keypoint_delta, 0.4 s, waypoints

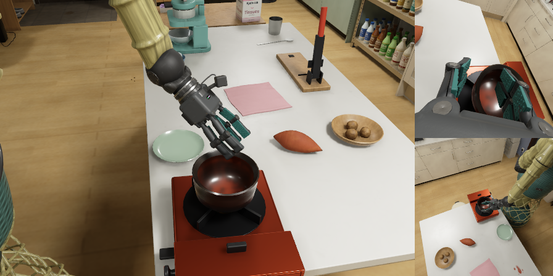R 63 502 630, 68 65 -33, -30 -16 -94, 61. Camera 707, 0 62 79, 100 0 0

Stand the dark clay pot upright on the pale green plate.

R501547493498499496501501504
